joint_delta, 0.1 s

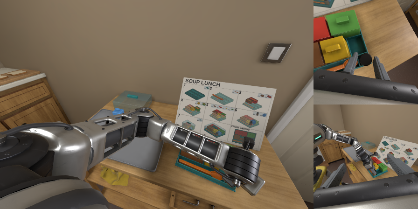R joints -3 46 44 123 -47 87 -52, 302 -267 1147, 26 95 -15, 95 -23 21, 110. L joints 63 14 -85 105 -145 85 71, 437 -44 867, 49 -15 -86, -31 -95 -1, 41. Torso joints 411. Base. Head 37 34. Camera 111 53 1303, 66 50 -56, 60 -80 0

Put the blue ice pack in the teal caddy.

L529517533543540545500500 B500500500 E499500
